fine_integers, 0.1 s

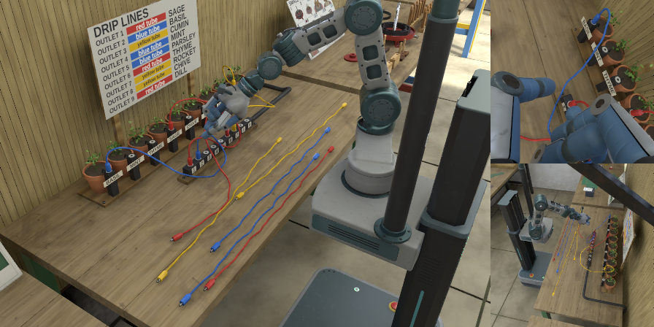R 533 121 198, 51 51 -70, 59 -79 -15, 25, tips 0 -41 157, -17 0 123, 0 2 148, 23 0 94. Base. Camera -217 1057 916, 45 -68 -58, -84 -54 -1
53281,12059,19842,-24845,-7404,-9653,2457,0,-4113,15729,-1732,0,12251,0,244,14813,2267,0,9388,0,0,0

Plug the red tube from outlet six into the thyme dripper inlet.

51606,17692,19686,-23518,-9773,-7401,2502,0,-4110,15732,-2354,0,11266,0,251,14809,2365,0,9843,-13,0,-1
